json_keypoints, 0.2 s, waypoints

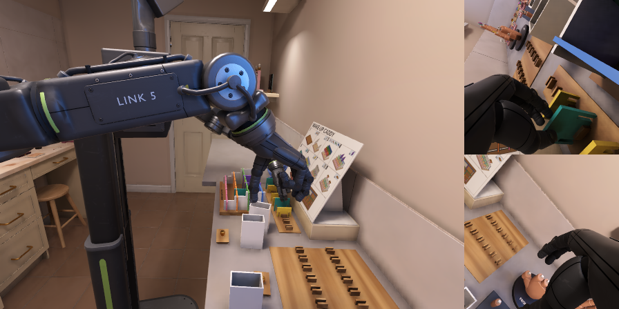R 302 -470 322, 0 0 -100, 100 0 0, 65, tips 13 1 105, 20 78 106, 5 78 105, -8 34 56, -18 33 50. L 547 -41 68, 32 -15 -94, 22 97 -8, 13, tips 12 -27 105, 20 -52 106, 5 -52 105, -9 -33 56, -18 -33 50. Base. Camera 146 -783 497, 23 93 -30, 97 -22 4
{"right": {"points": [302.1, -470.4, 441.9, 259.8, -469.9, 321.8, 344.9, -470.0, 322.0], "thumb": [12.9, 0.7, 104.6], "index": [19.9, 78.4, 105.7], "middle": [5.5, 78.4, 105.2], "ring": [-8.4, 33.7, 55.6], "little": [-18.2, 32.6, 50.1]}, "left": {"points": [508.9, -23.0, 180.1, 550.7, -25.4, 66.4, 543.4, -57.1, 69.1], "thumb": [12.3, -26.8, 104.5], "index": [20.3, -52.2, 105.9], "middle": [5.4, -51.8, 105.2], "ring": [-8.6, -33.4, 55.7], "little": [-18.2, -33.4, 49.5]}, "base": [0.0, 0.0, 0.000]}

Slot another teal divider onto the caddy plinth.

{"right": {"points": [302.0, -470.3, 441.8, 259.9, -469.8, 321.6, 344.9, -470.0, 321.9], "thumb": [12.8, 0.8, 104.5], "ring": [-8.6, 34.2, 54.8], "little": [-17.6, 32.5, 49.9]}, "left": {"points": [508.6, -23.7, 168.5, 550.2, -28.8, 55.4, 544.6, -53.2, 57.2], "thumb": [12.3, -30.8, 104.5], "index": [20.3, -46.2, 104.9], "middle": [5.4, -47.8, 105.3], "ring": [-8.7, -33.3, 55.7], "little": [-17.2, -32.4, 50.5]}, "base": [-0.1, 0.0, 0.000]}
